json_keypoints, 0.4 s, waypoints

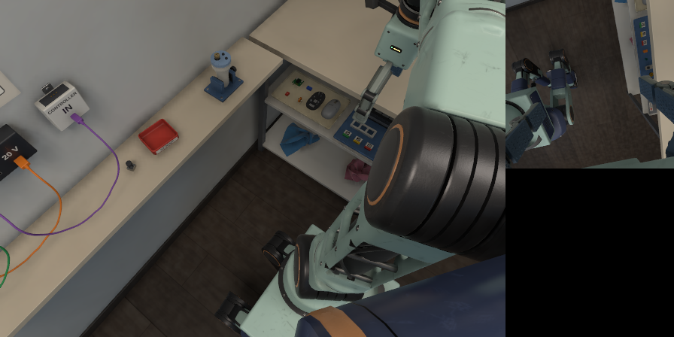R 130 -329 248, 0 0 -100, 0 -100 0, 138. Base. Camera 65 163 756, 28 -37 -89, -79 -61 0
{"arm": {"points": [130.0, -329.5, 367.6, 129.9, -250.4, 247.6, 129.9, -408.4, 247.5]}, "base": [0.0, 0.0, 0.000]}

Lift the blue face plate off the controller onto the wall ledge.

{"arm": {"points": [129.8, -329.1, 367.7, 129.8, -250.1, 247.7, 129.8, -408.1, 247.7]}, "base": [20.9, -15.2, -0.002]}
